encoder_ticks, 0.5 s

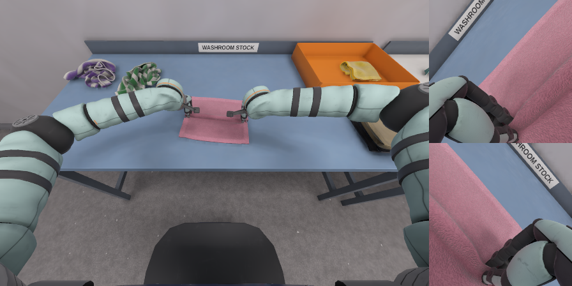R joints 91 51 -88 102 69 -80 114, 585 -121 815, 0 0 -100, 99 -10 0, 1, tips 14 29 105, 18 41 105, 2 43 104. L joints 76 46 -65 94 66 -80 87, 613 108 816, 0 -1 -100, -99 10 -1, 0, tips 12 -28 105, 18 -41 105, 3 -40 106. Torso joints 173. Base. Head 0 46. Camera 183 0 1273, 52 0 -85, 0 -100 0
3083,2631,1045,3211,2829,1140,3342,1,14,29,105,18,41,105,2,43,104,2910,2576,1305,3122,2793,1137,3033,0,12,-28,105,18,-41,105,3,-40,106,173,0,0,2048,2047,2570

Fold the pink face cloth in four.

3110,2649,1057,3231,2870,1117,3337,0,19,69,80,14,16,89,4,31,98,2932,2593,1317,3148,2833,1103,3043,0,18,-69,81,14,-17,90,5,-26,97,173,0,0,2048,2047,2570
